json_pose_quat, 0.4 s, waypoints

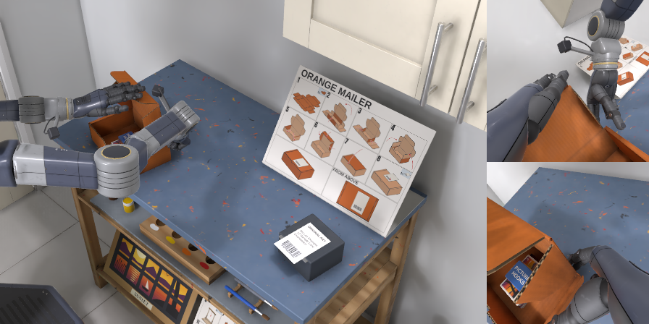R 569 -154 858, -44 52 -73, 90 25 -36, 92, tips 15 -7 125, 24 100 125, 6 100 126, -10 40 66, -21 39 60. L 510 -91 936, 62 -31 -73, -65 33 -69, 30, tips 56 -104 74, 27 -143 97, 4 -153 102, -17 -144 100, -39 -123 85. Base. Camera -169 -1323 2039, 50 54 -68, 74 -67 0
{"right": {"position": [0.569, -0.154, 0.858], "rotation": [0.360, -0.611, -0.703, -0.058], "gripper": 0.092, "thumb": [0.015, -0.007, 0.125], "index": [0.024, 0.100, 0.125], "middle": [0.006, 0.100, 0.126], "ring": [-0.010, 0.040, 0.066], "little": [-0.021, 0.039, 0.060]}, "left": {"position": [0.510, -0.091, 0.936], "rotation": [0.196, -0.486, 0.791, -0.315], "gripper": 0.030, "thumb": [0.056, -0.104, 0.074], "index": [0.027, -0.143, 0.097], "middle": [0.004, -0.153, 0.102], "ring": [-0.017, -0.144, 0.100], "little": [-0.039, -0.123, 0.085]}, "base": [0.000, 0.000, 0.000]}

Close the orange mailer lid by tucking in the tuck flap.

{"right": {"position": [0.569, -0.154, 0.857]}, "left": {"position": [0.499, -0.089, 0.913], "rotation": [0.180, -0.495, 0.798, -0.291], "index": [0.027, -0.144, 0.096], "ring": [-0.018, -0.145, 0.097], "little": [-0.040, -0.122, 0.085]}}
